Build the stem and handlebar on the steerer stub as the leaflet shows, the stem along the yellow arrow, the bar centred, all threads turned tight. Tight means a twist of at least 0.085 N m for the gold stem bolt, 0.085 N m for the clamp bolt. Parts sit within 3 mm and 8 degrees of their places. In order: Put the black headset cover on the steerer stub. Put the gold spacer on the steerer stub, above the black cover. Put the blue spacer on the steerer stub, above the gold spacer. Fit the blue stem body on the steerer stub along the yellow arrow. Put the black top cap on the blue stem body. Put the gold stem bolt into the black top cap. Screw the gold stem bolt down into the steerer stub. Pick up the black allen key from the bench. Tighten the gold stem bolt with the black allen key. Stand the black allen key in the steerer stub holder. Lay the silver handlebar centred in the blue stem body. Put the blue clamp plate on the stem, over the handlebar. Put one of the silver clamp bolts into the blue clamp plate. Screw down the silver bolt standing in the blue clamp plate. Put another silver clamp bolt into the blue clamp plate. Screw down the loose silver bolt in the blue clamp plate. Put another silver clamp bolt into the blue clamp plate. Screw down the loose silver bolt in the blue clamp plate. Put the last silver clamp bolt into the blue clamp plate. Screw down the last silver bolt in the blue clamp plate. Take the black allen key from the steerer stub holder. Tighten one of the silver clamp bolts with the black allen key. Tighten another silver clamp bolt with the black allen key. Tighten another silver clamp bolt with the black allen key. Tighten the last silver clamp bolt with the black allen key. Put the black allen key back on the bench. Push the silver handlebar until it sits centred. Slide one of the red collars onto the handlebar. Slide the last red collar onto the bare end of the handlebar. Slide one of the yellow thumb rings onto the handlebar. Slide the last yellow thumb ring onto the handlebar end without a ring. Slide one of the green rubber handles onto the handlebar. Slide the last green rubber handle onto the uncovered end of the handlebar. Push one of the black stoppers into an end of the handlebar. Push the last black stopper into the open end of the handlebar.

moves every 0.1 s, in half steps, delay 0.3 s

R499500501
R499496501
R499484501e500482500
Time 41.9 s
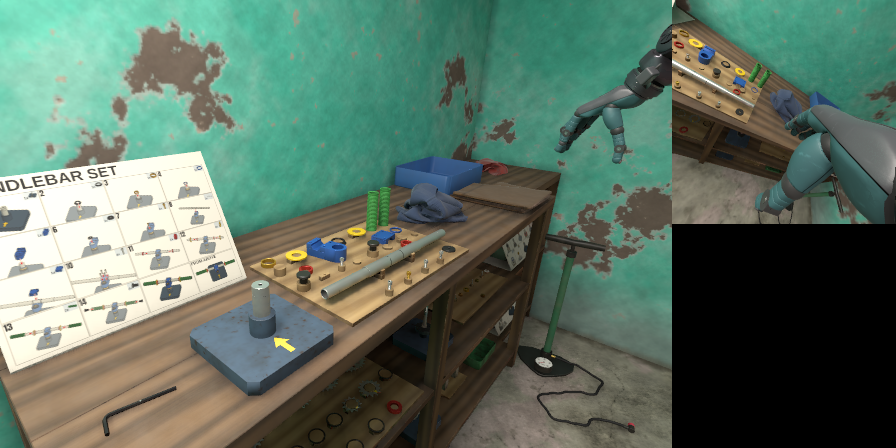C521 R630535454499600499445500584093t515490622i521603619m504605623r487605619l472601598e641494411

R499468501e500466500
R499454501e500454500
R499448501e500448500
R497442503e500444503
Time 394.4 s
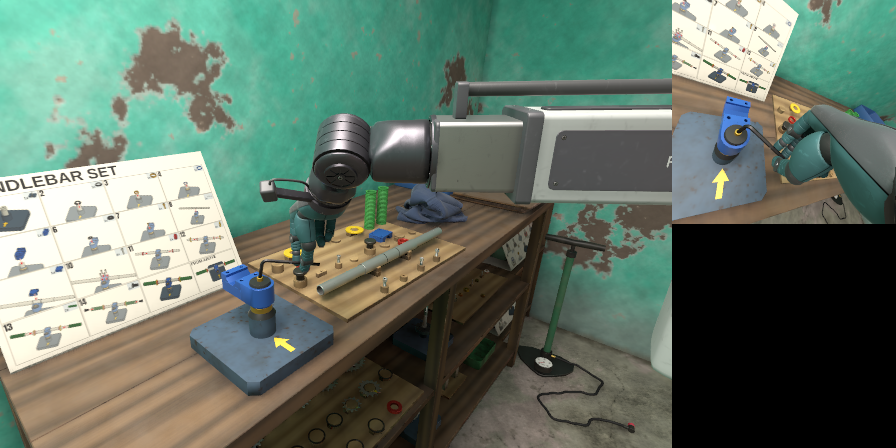C521 R488571393495600500472498596002t515537623i524556621m506554624r492532578l482532570e527519364

Rm499495498l502499496
Rr500499496
Rr500499496l501499496
Rt500506498r500499496
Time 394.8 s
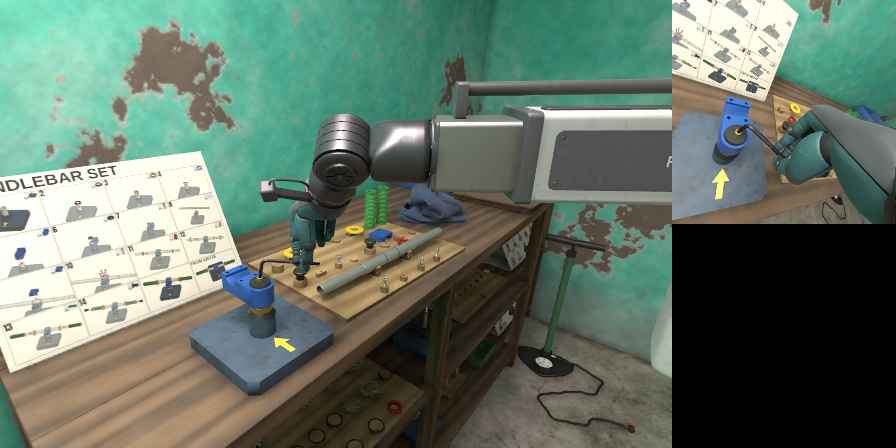C521 R488571393495600500472498596002t515539622i523556622m507554624r492531575l482532568e527519364

hold
R500498503500500497500t501510496i499496499m500493496r500499496l501500497
R497494503500500492500t501511496m500492496r500499496l501500497
R494492503500500486500t501512495m500492496r500499496l501500497
R494492503502500484500i500496499r500499496l501500497
R494492500502500484500r500499496
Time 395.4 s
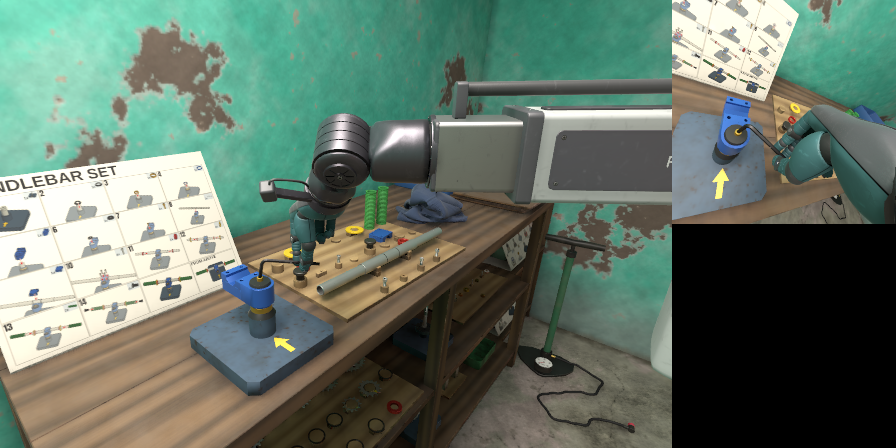C521 R488570393497600500472499596001t515539622i523555621m506554623r492530570l483530562e526519364

R494492500500500486500r500500496l500501498
R494494503500500489500
R497496503
Rt501509497i499497499m499495498r499500498l501500500
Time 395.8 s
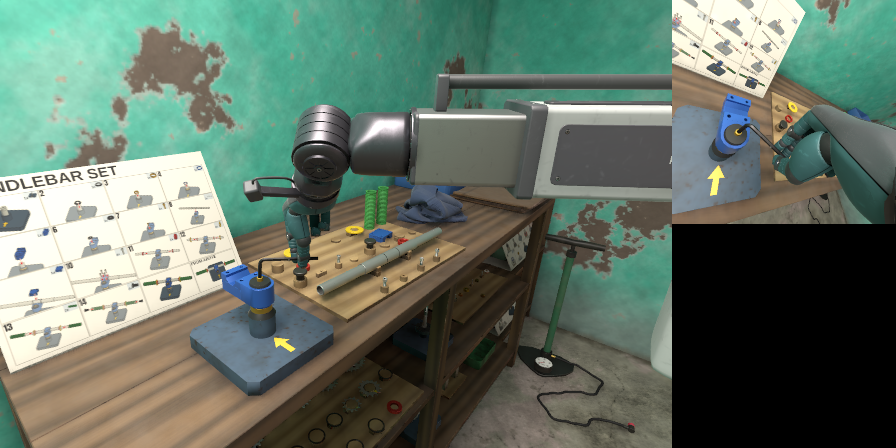C521 R487569393507600501472500596000t515539622i524555621m507553623r492528567l483530559e520517364

hold
Rm499495498
hold
hold
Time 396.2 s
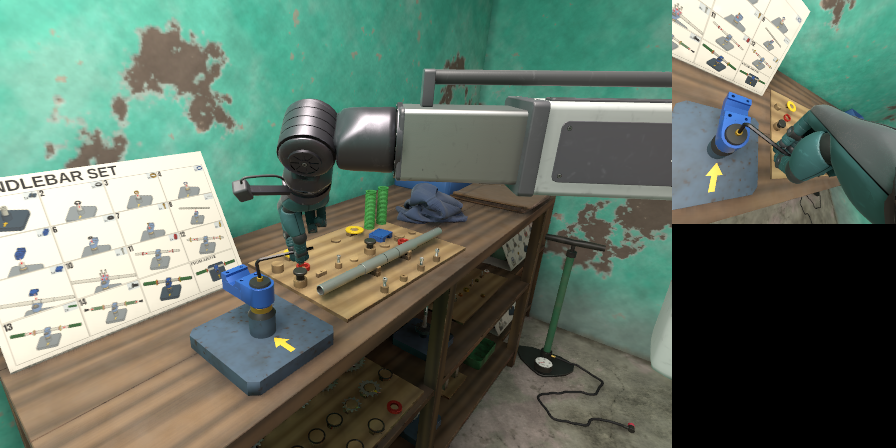C521 R487568393512599502472502596000t516544620i523554621m506550622r492529564l483531557e517516364

R501498504500498500500
R500496506500496500500
R500494503500498500500m500495498
R503494500500504500500
R503494500500506500500
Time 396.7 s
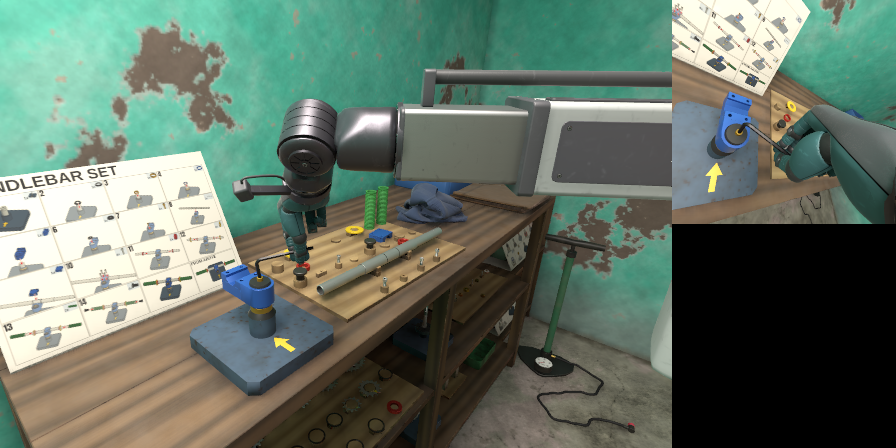C521 R487568393512599502471502596000t516544621i523554621m506550622r492529564l483531557e518516364

R500494503500502500500i499496499
R500492503500498500500
R501488504
R501484504t500509496m499494497
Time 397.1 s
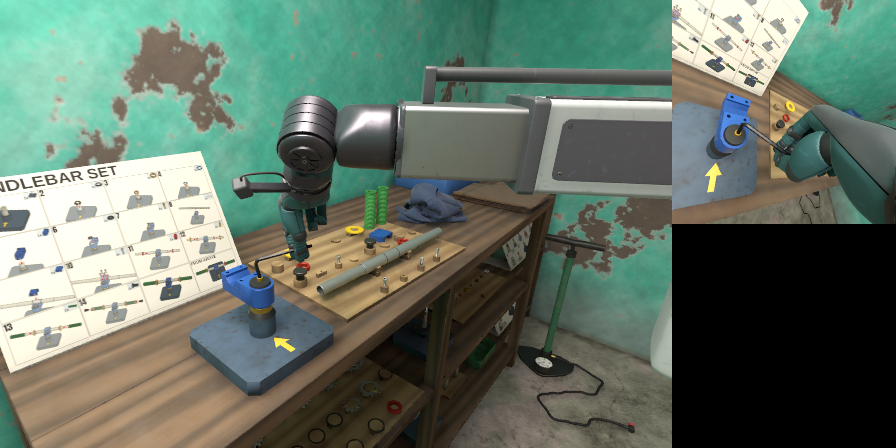C521 R487567392512599502473501596000t516544621i523554621m506550622r492529564l483531557e517515363

R500484503
R501486501
hold
hold
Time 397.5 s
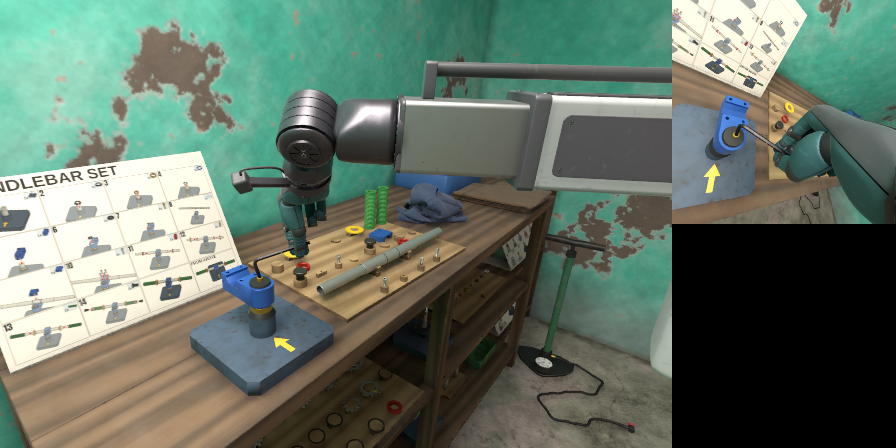C521 R486565393512599502472501596000t516543621i523555621m506550622r492529564l483531557e517513364

hold
Rt500505498i500498499m500497499r500500499
Rt500501500i500501500m500499500r500499500l501500500
Rt500499500m500501500r499500500l499500500
Rr499500500l499500500
Rt500500499i500501500m500501499r500501500l501500500
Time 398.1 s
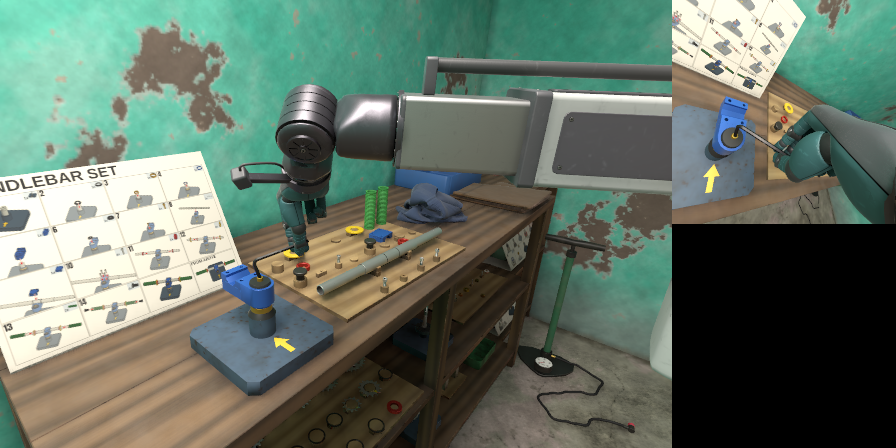C521 R487564393512599502472501596000t517542622i523555621m506551623r492528564l483531557e517513364

Rt500500499l501500500
Rt500497499i500505501m500504499l501500501
Rt499491499i500509501m500512499r500500505l500499505
Rt499489500i500509501m499514499r500499506l500501509
Rt499493501i500504501m500510500r499501509l500501506
